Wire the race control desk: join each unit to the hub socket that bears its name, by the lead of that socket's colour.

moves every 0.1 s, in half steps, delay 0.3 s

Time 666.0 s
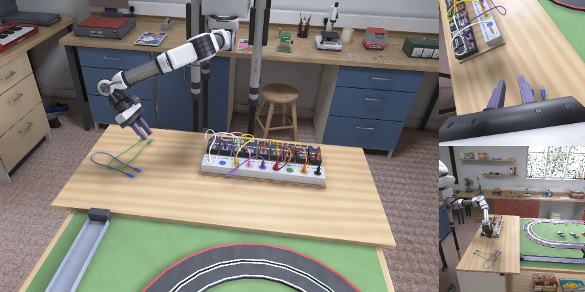C536 R433693517559578477463501407028e478618550

R479566492497508498500
R494540494e495534504
Re504522498
hold
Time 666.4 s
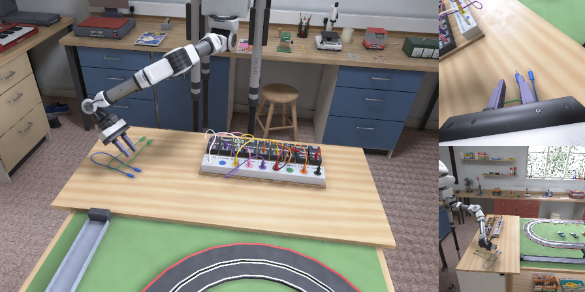C536 R420711515562571466451501413028e463632556

hold
hold
hold
R521514485500498500500
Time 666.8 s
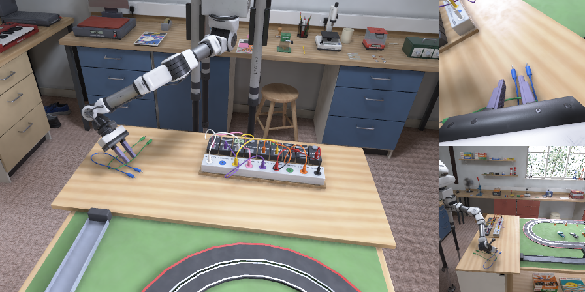C536 R420714514562571465451500413028e463635556

R539528472500496500500
R540536470
R522532483500498500500
R509524494
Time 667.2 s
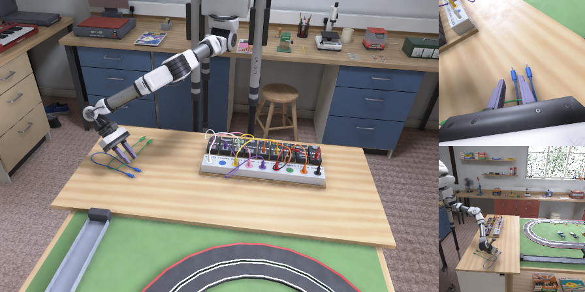C536 R423717511562571466452500412028e465636555

R502518497
R500514500
R500512500
hold
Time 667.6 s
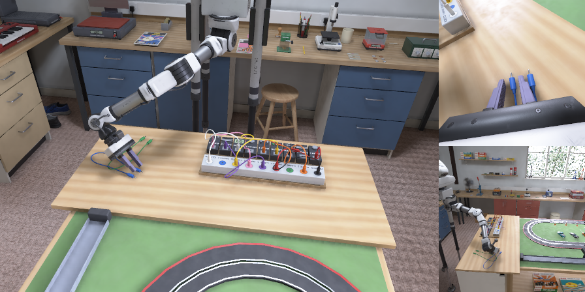C536 R426722509562571466453500412028e466639555

hold
R500504500
R500504500500500500473
hold
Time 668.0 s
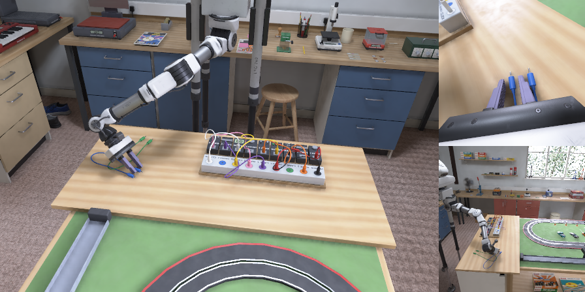C536 R426723509562570466453500412027e466640555

hold
hold
hold
hold
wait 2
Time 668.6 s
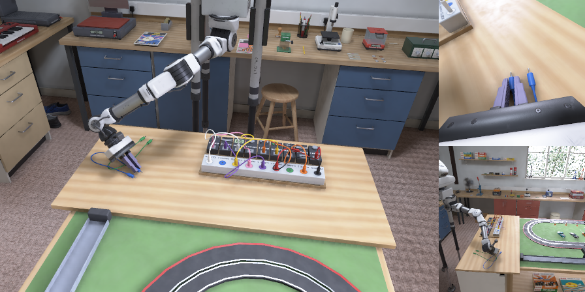C536 R426723509562570466453500412011e466640555

R500478500502498501500
R499448502503496502500
R494406501505492510500
R490380505509488520500
R481364507515482533500
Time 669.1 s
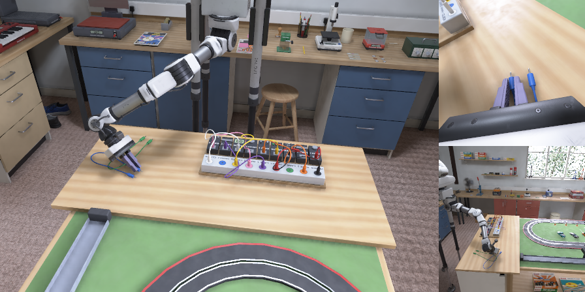C536 R426719509562571467453500411011e467637554

R472364511520480543500
R467366512522478556500
R461368513523478566500
R459368512522478578500
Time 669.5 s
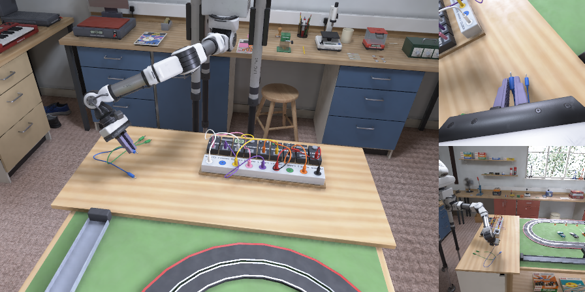C536 R422693511549585480463500407011e477621550

R457368513523478588500
R459374512522480594500
R459380512520482597500
R458382511518484603500
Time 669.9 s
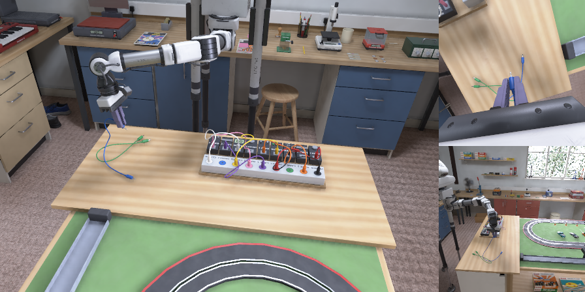C536 R414667513502600499477499403011e498611547

R459370510515484601500
R474342505509488569500
R489336503504496531500
R494434501500500507500e490484501
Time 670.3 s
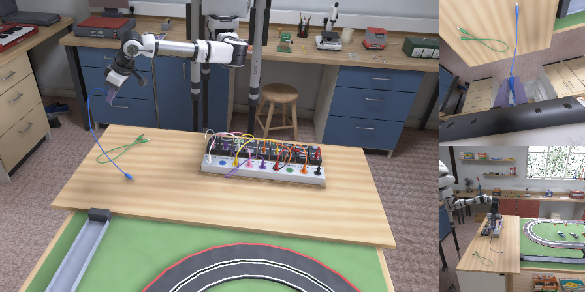C536 R407642516439579507489500401011e523618546

R497540501
R499502494
R500398496
R500428504
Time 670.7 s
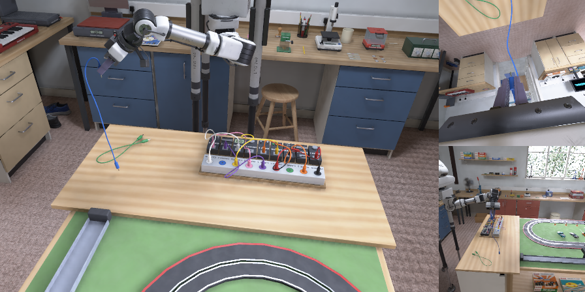C536 R405627517429570506491500400011e525617546

R499530506
R500500496
R501400494
R500428504
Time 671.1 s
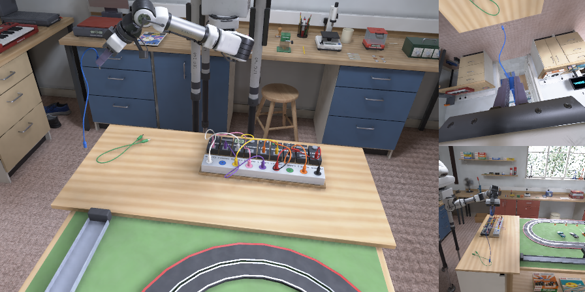C536 R405619517429570506491500400011e523613547

R497528508e508522495
R500500493e495506497
R501396494
R500408507
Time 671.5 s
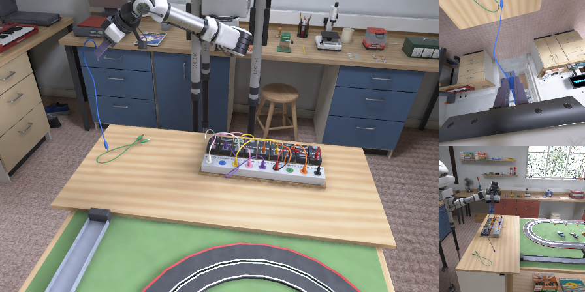C536 R405612517429570506491500400011e521609547

R499508509
R500558496
R501534491
hold
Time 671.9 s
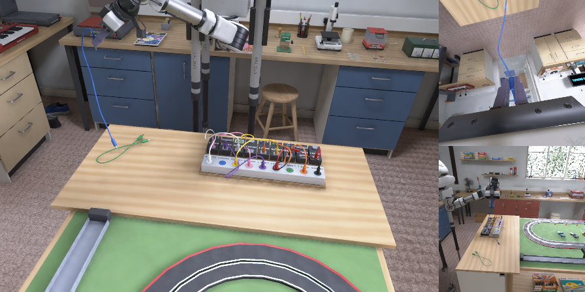C536 R405601517429570506491500400011e518603549

hold
hold
hold
hold
